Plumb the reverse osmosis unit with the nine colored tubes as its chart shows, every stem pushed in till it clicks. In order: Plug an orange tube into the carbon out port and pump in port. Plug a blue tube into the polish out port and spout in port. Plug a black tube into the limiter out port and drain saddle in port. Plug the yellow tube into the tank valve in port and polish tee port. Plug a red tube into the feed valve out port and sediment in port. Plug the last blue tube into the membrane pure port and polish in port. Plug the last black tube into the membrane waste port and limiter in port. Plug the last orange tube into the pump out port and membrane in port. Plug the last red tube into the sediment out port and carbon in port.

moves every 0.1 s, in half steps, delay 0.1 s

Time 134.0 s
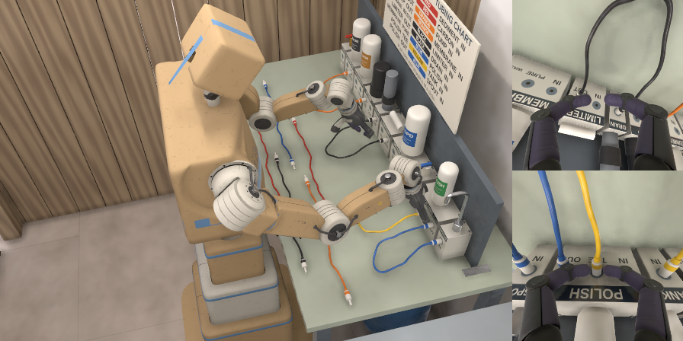C548 R599841495535594506484500599017t500482629i500515631e522793456 L568834577540591513443514581018t500517630i500484630e483808581

R467474468508524497500
R462480461510530497500i500501500
R462484459509534495500
R462486459509534495500
R464488463510530497500
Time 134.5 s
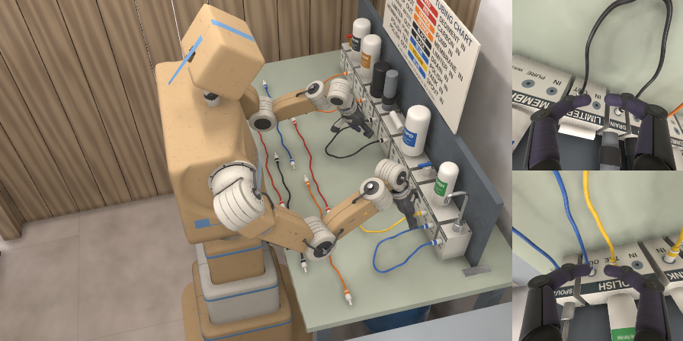C548 R591836487540592505506492600017t500483630i500516631e513803451 L567834577540591513443514581018t500517630i500484630e483808581

R469490470508524497500
R479492479506518497500
hold
hold
R498498500
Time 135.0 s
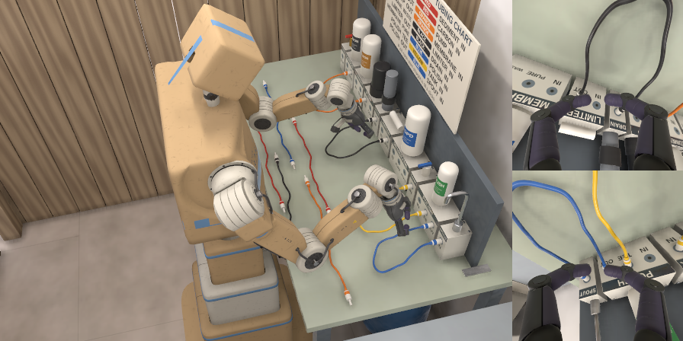C548 R585834481543590503525485596017t500483630i500516631e507808446 L567834577540591513443514581018t500517630i500484630e483808581

hold
B499501500
B495506500
B489514500
B483523500
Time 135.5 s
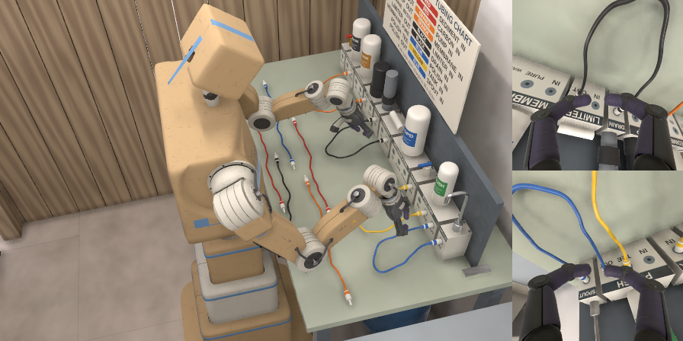C548 R584835481543590503525485596017t500483630i500516631e506808447 L566834578540591513443514581018t500517630i500484630e482808582

B477530500
B472536499
B468541499
B466544499
B464545499
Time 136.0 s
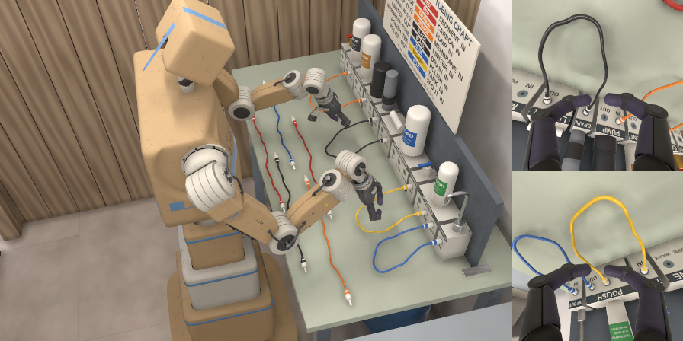C548 R568834495543590503525486596017t500483630i500516631e490808461 L550834592540591513443514581018t500517630i500484630e466808596

B466543500
B468541500
B471537499
B477530499
B483522500
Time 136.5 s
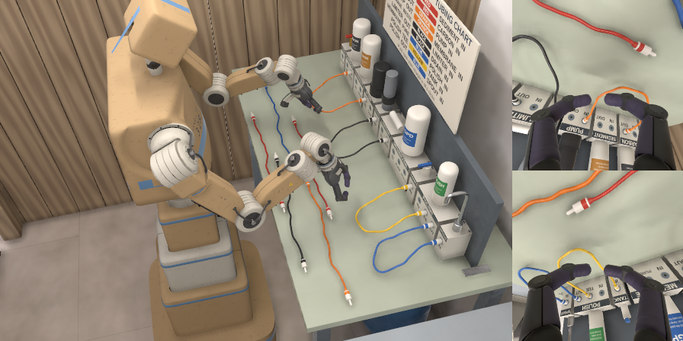C548 R544834516543590502525486596017t500483630i500516631e468808480 L527834613541591513443514581018t500517630i500484630e444808615

B489514500
hold
hold
hold
hold
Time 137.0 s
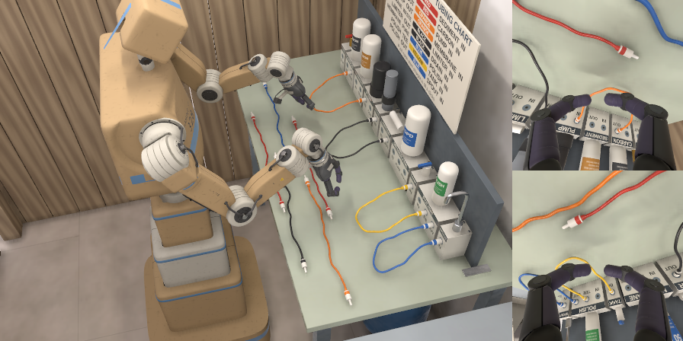C548 R540834520543590502525486596017t500483630i500516631e462808486 L523834617540591513443514581018t500517630i500484630e438808621

hold
hold
hold
R498498498500502500500t500499500i500501500 L498498500500498500500t500501500i500499500
R496500499500508500500t500495500i500505500 L496500501500492500500t500504500i500495500
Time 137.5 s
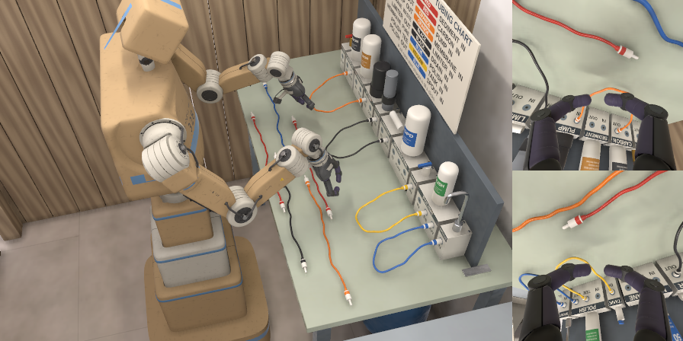C548 R540834520543590502525486596017t500483630i500516631e462808486 L523834617540591513443514581018t500517630i500484630e438808621

R493502497500516500500 L492502501500484500500
R491506495500526500500t500497500 L488506504500474498500i500497500
R489510496500534500500 L487510506500464498500
R489512494500538500500 L485510506500462500500
R491512493502538500500 L485512506500462500500
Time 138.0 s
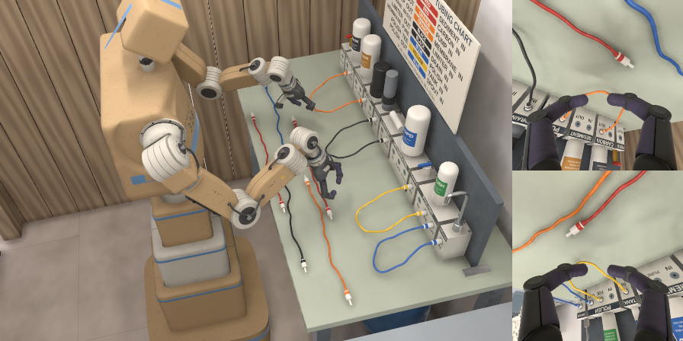C548 R538837519542590492546486588026t500478630i500521631e464807483 L521837618537590522426515566026t500521630i500479631e438808625

R491510493502538500500 L485512506500462500500
R489510496500538500500 L487510506500460500500
R489510496500538500500 L487512506500462500500
R489512494500538500500 L487512506500462498500
R489510494500538500500 L485510506500462498500
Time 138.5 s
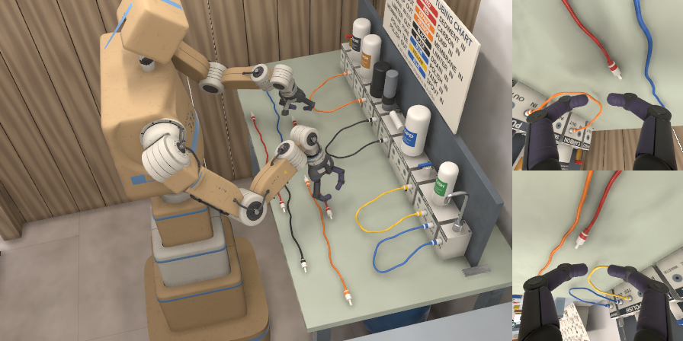C548 R536840517537590478574485565026t500478630i500521631e468804482 L517841620527590534407515535026t500521630i500479631e441805628

R489512494500538500500 L485510506500462500500
R491512495500536500500 L487512506500462502500
R491516495500536502500 L486516504500464502500
R491528495497536508500 L486526504499464508500
R491538495496532515500 L489538506498468514500
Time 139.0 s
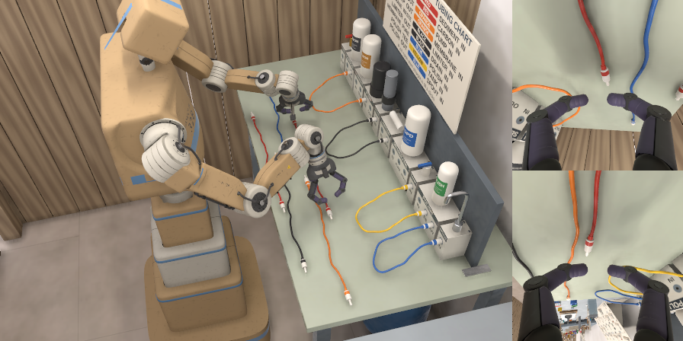C548 R534845515526591466593486535026t500478630i500521631e472801485 L513845622512590541401514500026t500521630i500479631e444803627

R493534497496524513500 L490536503498476514500
R493526497497516510500 L492526501499482510500
R493512497499508506500 L492512501501490506500
hold
hold
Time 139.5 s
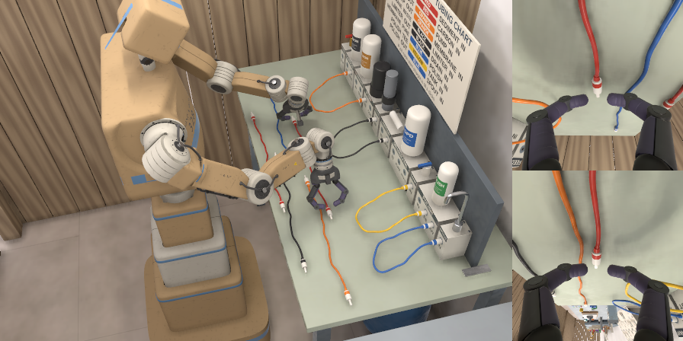C548 R532853514510591460598497519026t500478630i500521631e474797494 L511853623495591541402503482026t500521630i500479631e449799621

hold
hold
hold
L498498500
L498498502
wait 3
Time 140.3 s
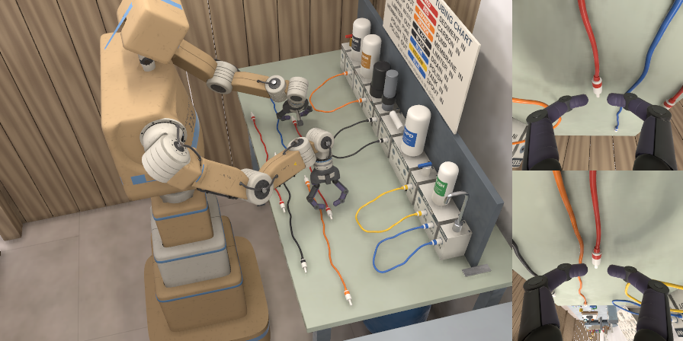C548 R533853514511591460598497519026t500478630i500521631e474797494 L511853623496591541402503482026t500521630i500479631e449799621

R500512498500502502500t500503499i500498499 L498512498498500502500t500498500i500502500
R502526498501502504500t500505499i500494498 L497526496497498505500
R504526497501500504500t500502500i500498499 L499526496499498504500
R504518499500500502500t500503499i500496498 L498522498
R500508500t500498501i500501501 L498514498
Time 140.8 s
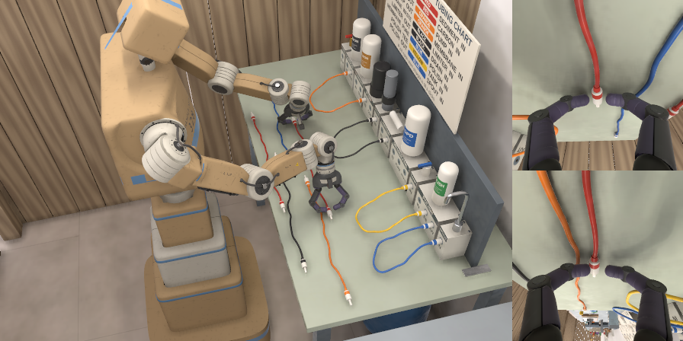C548 R534858514508591460598499518019t500482629i500518629e474796497 L512859623493591540402500481022t500519630i500481630e450798619

R498500500500500500500 L496508499
R500498500t500498501
R502498500 Lt500501501i500499501
R500502498
R495508497 Lt500501502i500499502
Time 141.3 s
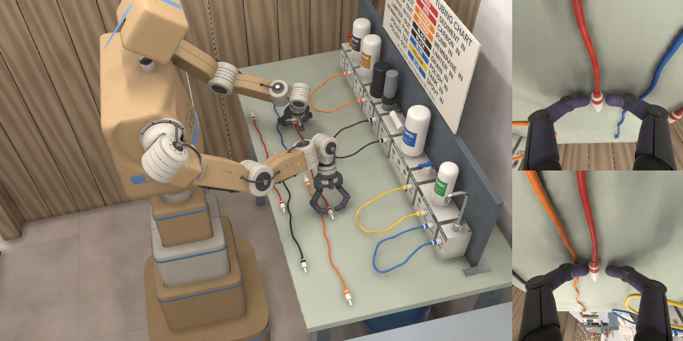C548 R534860514508591460598500518022t500480630i500518630e475794499 L512860623493591540402501481021t500519629i500482629e451798618

Lt500502502
L496502501500500502500i500498502
Lt500502502i500498502
Rt500500501i500501501 Lt500502503
Rt500505501i500496501 Lt500497502i500503502
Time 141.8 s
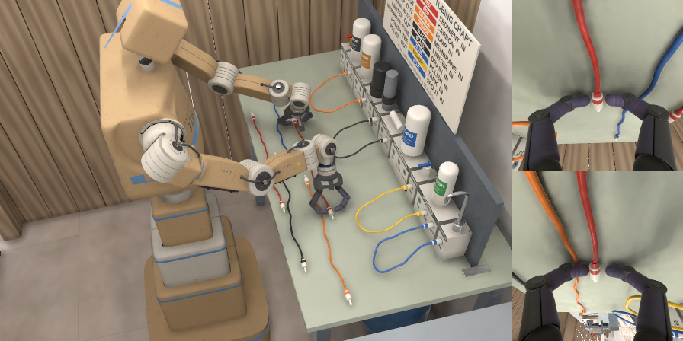C548 R534860514507592460598500518021t500480629i500518630e475794499 L512860623492591540402500481021t500519629i500482630e451798618

L496504501t500496501i500504501
Ri500495500
R498504498t500498500i500495500 L496504501500500500500t500497501i500504501
Ri500495500 Lt500498501i500504501
Ri500495500 Lt500500499i500503499
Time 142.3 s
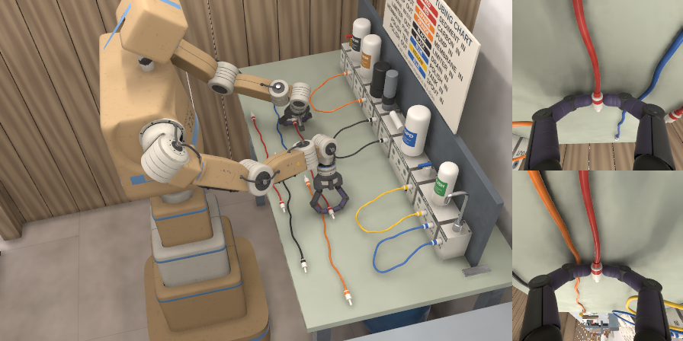C548 R534860514507592460598500518013t500483629i500513630e475794499 L512860622493592540402500481012t500514629i500486630e451798618

Rt500503499i500496498 Lt500495497i500511494
Rt500510497i500489494 Lt500490493i500518488
Rt500515493i500482488 Lt500489494i500518489
Rt500515493i500481487 Lt500488494i500519489
R498500498i500480487 L496498501
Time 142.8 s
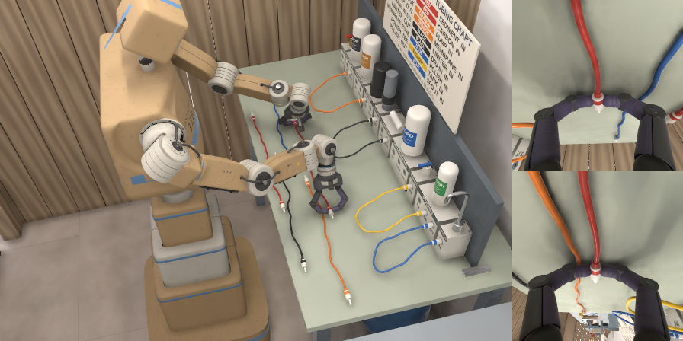C548 R534860514507592460598500518009t500484628i500510629e475794499 L512860622493592540402500481009t500514628i500488628e451798618

R498492498 L496488501500502500500t500488494
R498482498499498496500t500514493 L496474501501504496500
R496462499501494492500i500479486 L498452498502510488500t500491496i500515492
R494444499504490487500t500511495i500483490 L495436495502518484500t500494497i500512494
R494442499504486485500t500508496i500486492 L497440492500524486500t500492496i500514493
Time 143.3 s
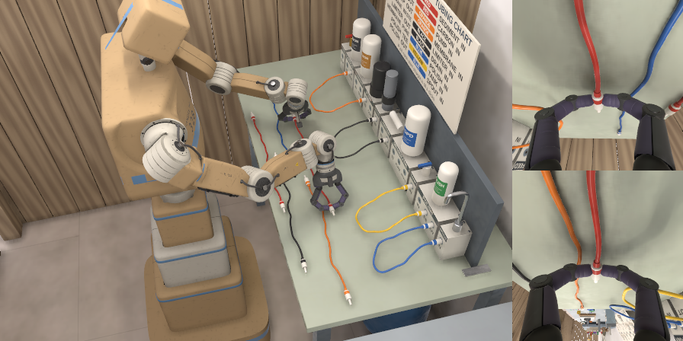C548 R534855514512591462598496521008t500486629i500511630e474796496 L512853622501591541401506487009t500513629i500488629e448800621

R496448501504484485500t500510495i500484491 L499454492501530490500t500490494i500516490
R498460502503480492500t500511494i500482489 L503466492501532496500t500489494i500518489
R498472502501474496500t500513493i500480487 L504474489500534498500t500488492i500520487
R501476504500474498500t500512493i500481488 L504478489500536500500t500491495i500515491
R499478504500474500500t500508496i500486492 L503480490500536500500t500495497i500510495
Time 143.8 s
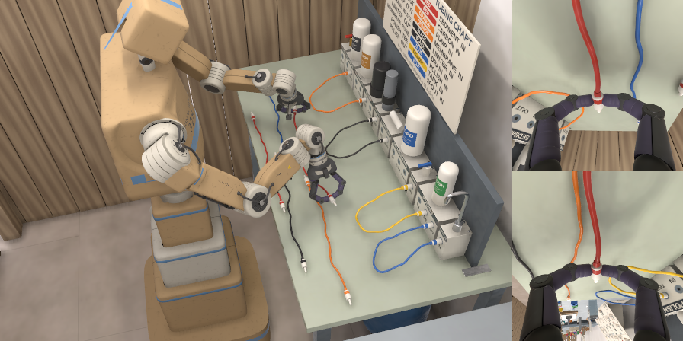C548 R534844515528591469591486540008t500486629i500511630e472801486 L513843620519591537402513517009t500513629i500488629e443804627

R499480504500474500500t500506497i500489494 L502480488500534500500t500494497
R501480506500472500500 L504482485500534500500t500495498i500508496
R501484508500474500500 L508486483500534500500
R501490510498474502500 L511490478502536502500
R502492512498474502500 L511492476504536501500
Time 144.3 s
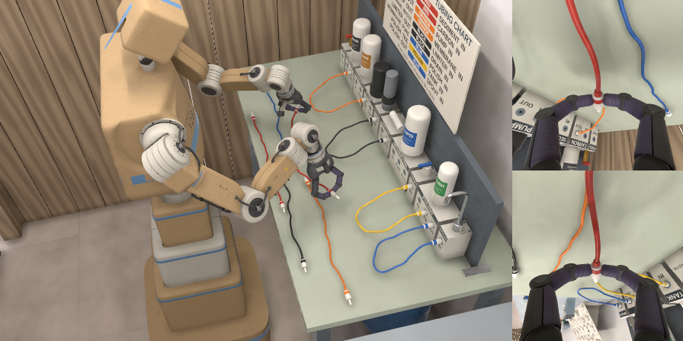C548 R535840517534591476579486560009t500485630i500511631e470803483 L515839616529591530412513545010t500514629i500488630e440806627

R502492512498474500500 L513492476502534502500
R502492512496474501500 L510492474502534502500
R504494512496472503500 L510492474502536502500
R504494512498472502500 L511492476504536501500
R502494512498474502500 L513492478504534501500
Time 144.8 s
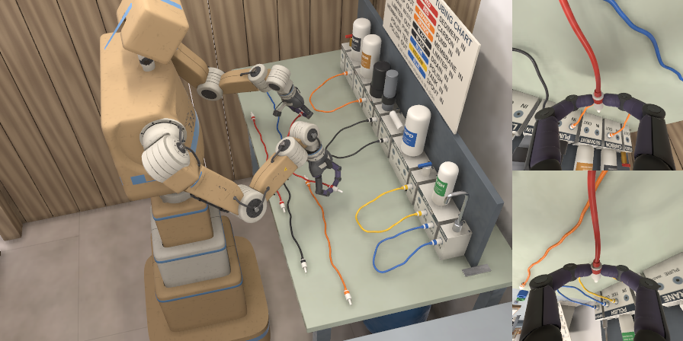C548 R537838521538591483560490580009t500485630i500511631e468804484 L520838609536591521434509575010t500514630i500488630e440807622

R502494514496474501500 L513490476502534502500
R502494512496474501500 L511490476503536504500
R504494512498474502500 L511492476503536504500
R504492512498474502500 L513492476502534502500
R501494510498478502500 L509492480502528500500
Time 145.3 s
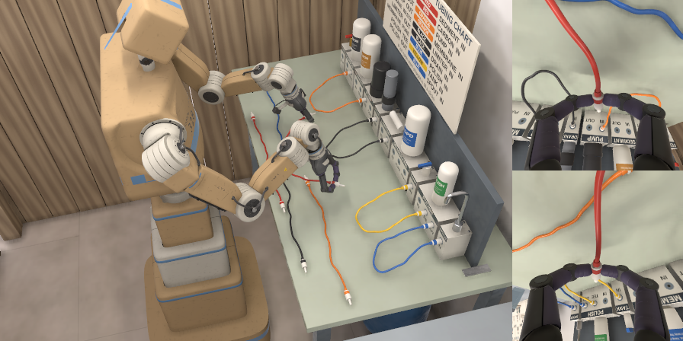C548 R538837525540591491538493592009t500485630i500511631e467805486 L524836602539591511462505593010t500514630i500488630e441806617

R499496508498484500500 L506494485502520500500
L501496494502510500500
R498496500
R498496498500500500500
hold
B500501501
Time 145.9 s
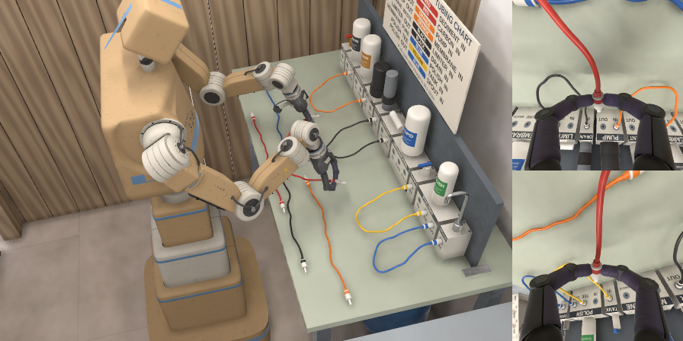C548 R538837526540591493529494596009t500485630i500511631e467805488 L525836599540591508474503597010t500514630i500488630e442806615

B504505504
B510513511
B517523519
B523531527
B529539533
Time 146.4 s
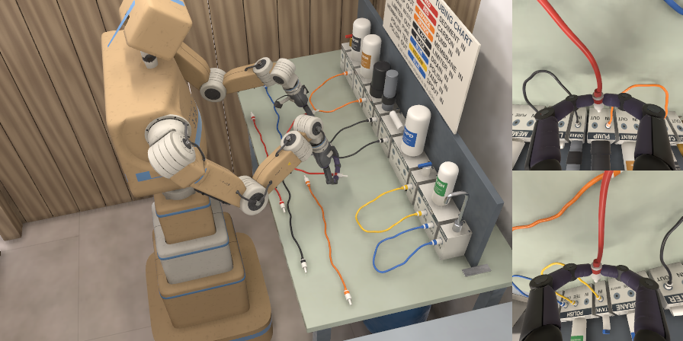C548 R542837536540592495526494596009t500485630i500511631e472804496 L526835609540591509471503596010t500514630i500488630e443806622

B533545538
B536550542
B537552544
B538552545
B537551544
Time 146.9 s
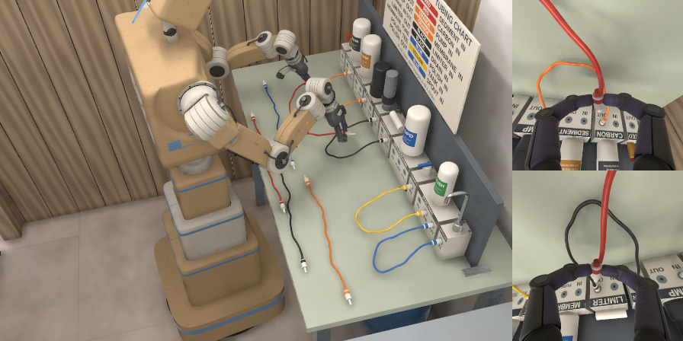C548 R554837584540592501512494599009t500485630i500511631e490805534 L528836654538591515457504590010t500514630i500488630e443806654

B534547540
B530541535
B526535530
B520527523
R499498496 B513517514
